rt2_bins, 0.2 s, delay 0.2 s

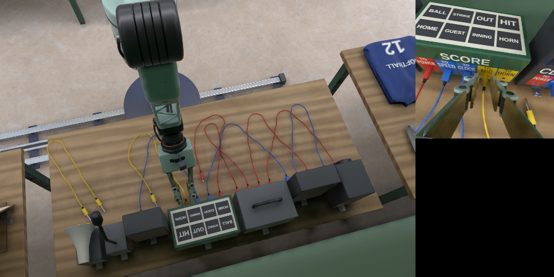R 4 -779 63, 0 -64 -77, -100 0 0, 26. Base. Camera -7 -1044 1302, 12 37 -92, 97 -25 2

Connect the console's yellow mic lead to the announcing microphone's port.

0 102 143 140 128 127 142 217 128 128 128
